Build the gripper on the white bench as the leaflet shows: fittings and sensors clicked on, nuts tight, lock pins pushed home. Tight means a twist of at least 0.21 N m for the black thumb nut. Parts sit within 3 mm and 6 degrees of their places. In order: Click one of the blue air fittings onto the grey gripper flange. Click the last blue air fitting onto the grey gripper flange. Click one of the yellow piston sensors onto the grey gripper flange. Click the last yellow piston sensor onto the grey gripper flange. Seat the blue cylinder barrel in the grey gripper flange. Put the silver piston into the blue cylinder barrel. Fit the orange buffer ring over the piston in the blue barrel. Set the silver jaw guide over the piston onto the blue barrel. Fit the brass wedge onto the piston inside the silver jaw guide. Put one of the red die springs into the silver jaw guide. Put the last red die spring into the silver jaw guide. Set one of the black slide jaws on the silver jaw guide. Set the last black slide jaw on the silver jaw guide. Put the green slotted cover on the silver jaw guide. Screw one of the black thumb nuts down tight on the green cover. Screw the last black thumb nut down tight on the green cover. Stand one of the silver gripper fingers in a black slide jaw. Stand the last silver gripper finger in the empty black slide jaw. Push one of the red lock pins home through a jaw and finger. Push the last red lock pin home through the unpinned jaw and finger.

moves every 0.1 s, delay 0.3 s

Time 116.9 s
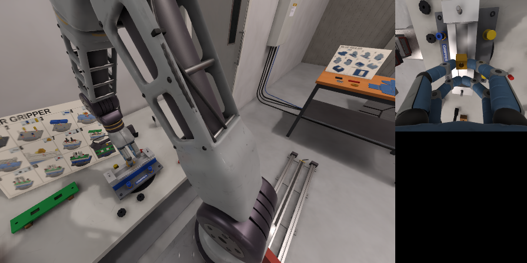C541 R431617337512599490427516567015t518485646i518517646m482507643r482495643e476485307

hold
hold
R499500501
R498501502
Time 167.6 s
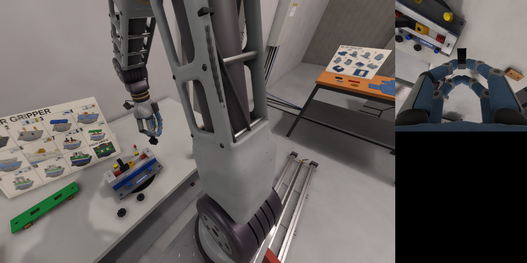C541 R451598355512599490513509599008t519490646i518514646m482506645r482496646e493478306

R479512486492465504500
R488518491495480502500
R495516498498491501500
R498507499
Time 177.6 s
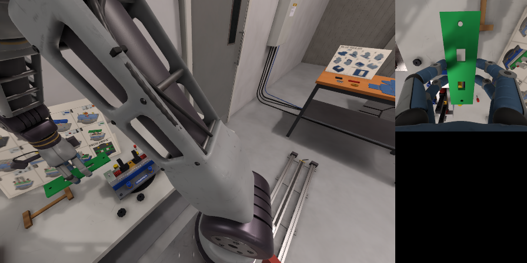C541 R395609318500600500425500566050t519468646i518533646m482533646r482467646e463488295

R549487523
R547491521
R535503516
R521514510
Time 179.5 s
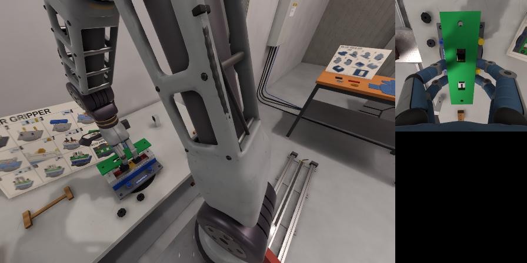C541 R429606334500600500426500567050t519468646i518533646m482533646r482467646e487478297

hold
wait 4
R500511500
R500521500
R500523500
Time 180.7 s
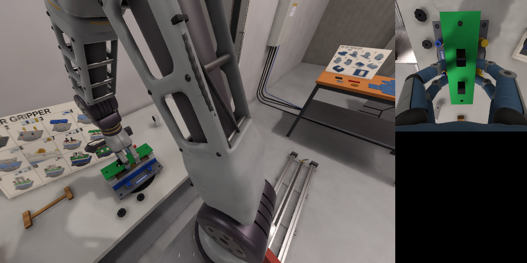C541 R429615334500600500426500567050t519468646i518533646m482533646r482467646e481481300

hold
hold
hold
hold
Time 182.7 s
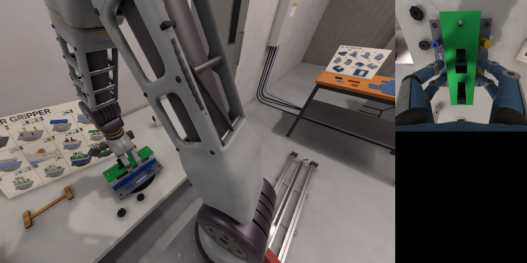C541 R429618334500600499426501567062t519461646i518540646m482540646r482461646e479482302

R500465471500468500500t500511500i500488500m500488500r500512500
R500483461500456500500t500510500i500488500m500488500r500511500
R500506457500451499500t500505499i500492498m500492498r500508498
R500526458499452499500t500501500i500499500m500499500r500501500
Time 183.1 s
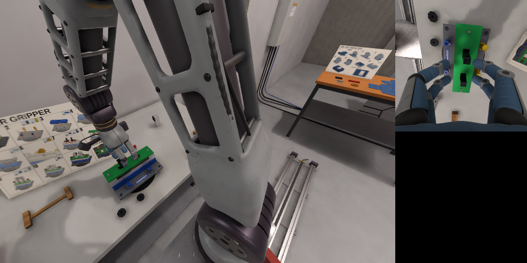C541 R429604329500600500416500553039t519473647i518528647m482528647r482473647e487478296

R500537460499454500500t500502500i500499500m500499500r500501500
R500541461499455500500t500504499i500495499m500495499r500505499
R500540463499457500500t500513495i500481493m500481493r500519493
R499541466499461500500t500501500i500499500m500499500r500501500
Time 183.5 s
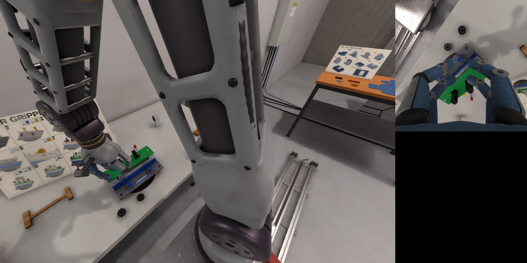C541 R429609312501600500401501488024t519480646i518520646m482520646r482481646e489476289

R500539473499470501500t500504500i500495499m500495499r500505499
R500536484499482501500t500494503i500509504m500509504r500490504
R500525493500492500500
R500511498500497500500m500506502r500494502
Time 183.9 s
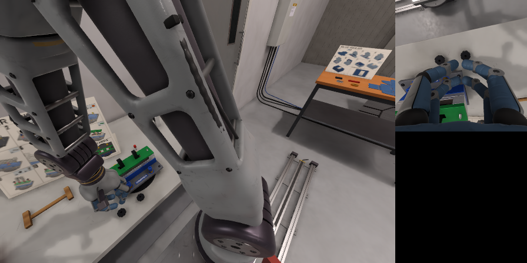C541 R429626297502600500425501434008t519487644i518511644m482511643r482490644e477480287

hold
hold
R500500500t500499500
hold
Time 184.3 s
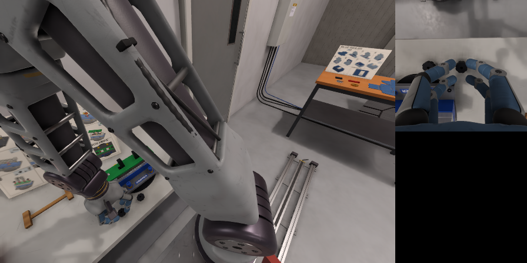C541 R429634294501600500433501426018t519483646i518517646m482517646r482483646e467485287

hold
R500508500
R500515500
R500516500
R500510499
R500505500
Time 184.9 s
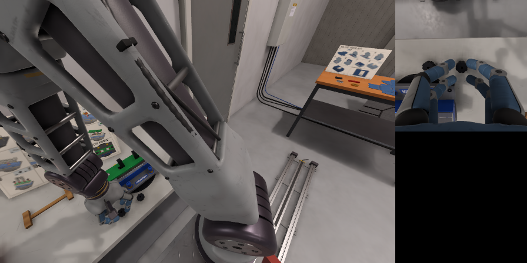C541 R429635294501600500433500426020t519482646i518518646m482518646r482482646e466486287

hold
hold
R500500500501500500500t500501500i500499500m500499500r500501500
Rt500504500i500495500m500495500r500505500
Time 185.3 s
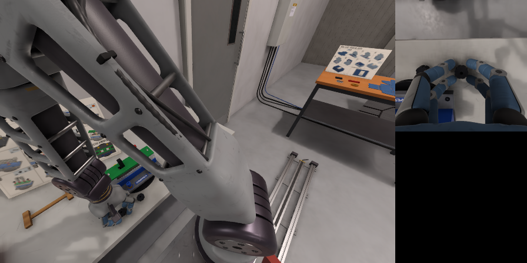C541 R429640294501600500433500426020t519482646i518518646m482518646r482482646e461488288

hold
Rt500504500i500495500r500505500
Rt500504500i500495500m500495500r500505500
Rt500504500i500495500m500495500r500505500
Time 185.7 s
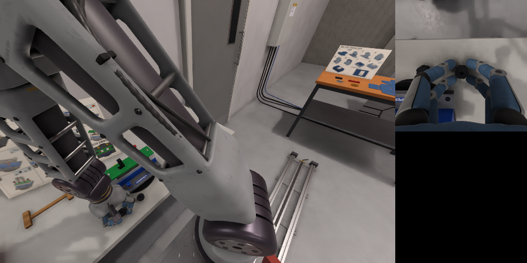C541 R429640294501600500433501426018t519483646i518517646m482517646r482483646e461488288

Rt500504500i500495500r500505500
Rt500504500i500495500m500495500r500505500
Rt500504500i500495500m500495500r500505500
Rt500504500m500495500
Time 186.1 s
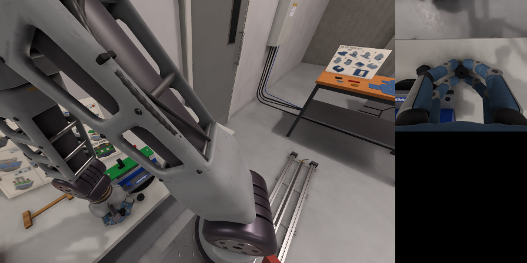C541 R429640294501600500433501426006t519488646i518511647m482511647r482489647e461488288

Ri500498499m500498499r500501499
Rt500504498i500493497m500493497r500507497
Rt500508496i500487494m500488494r500513494
Rt500510496i500484493m500485493r500516493
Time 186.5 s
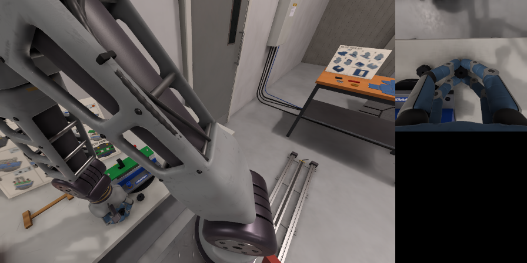C541 R429640294501600500433501426000t519492647i518507647m482507647r482493647e461488288

Rt500509496
hold
hold
R499486501500498500500
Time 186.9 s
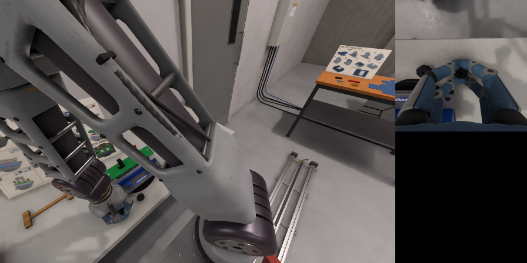C541 R429640294501600500433501426000t519495645i518503646m482503645r482497645e461488288

R498471503500494500500
R494459510499480500500
R490456518499464500500
R487455524500453500500
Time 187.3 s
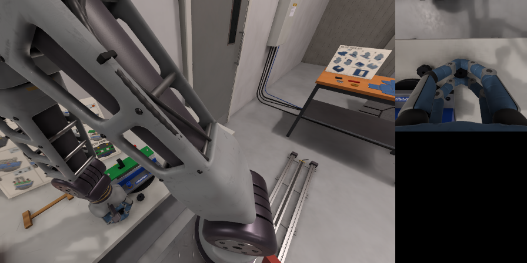C541 R429638294501600500434501425000t520496646i518502646m482503645r482497646e463487288

R485459525500449500500
R484469527500446500500
R484479528500445500500
R484484528500444500500
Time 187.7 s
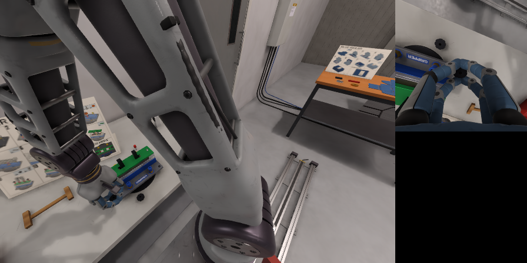C541 R425620301500600500473500404000t520495646i518502646m482503645r482497646e477480287

R485486526500447500500
R488495520500459500500
R492506513500473500500
R496508506500486500500
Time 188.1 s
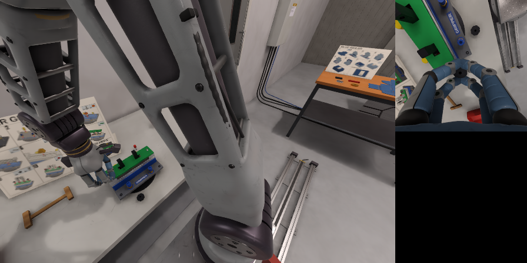C541 R419610312500600499549499413000t520495646i518502646m482503645r482497646e480479290

R499504503
R500501501
hold
hold
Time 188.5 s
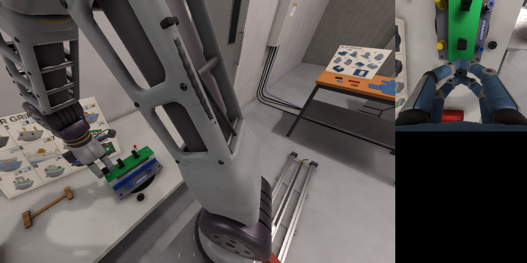C541 R415610318501600499581499442000t520495646i518502646m482503645r482497646e477481294

hold
hold
R500503499502500502500
R501505499504500503500
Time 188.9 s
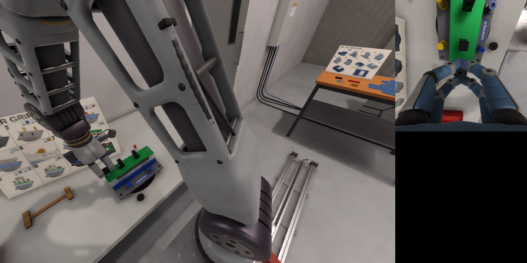C541 R415611318501600499582499442000t520495646i518502646m482503645r482497646e477481294

R501505499
R500505500
R500506500
R500505500
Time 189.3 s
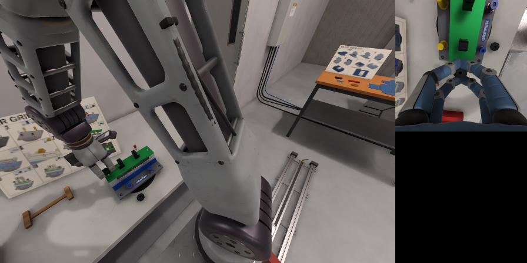C541 R415612318498600502581502442000t520495646i518502646m482503645r482497646e477481293

R500503500
hold
hold
hold
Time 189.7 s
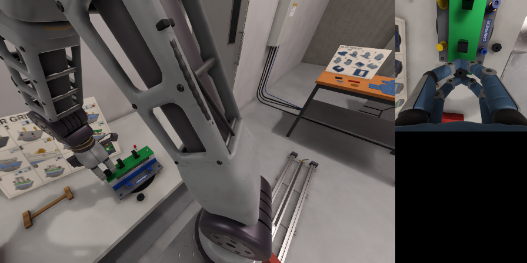C541 R415614318498600503581503442000t520495646i518502646m482503645r482497646e476481293

hold
R499502500500523501500
R499502500499546501500
R500501500499557502500
R500502500499558502500
R500502500499559502500
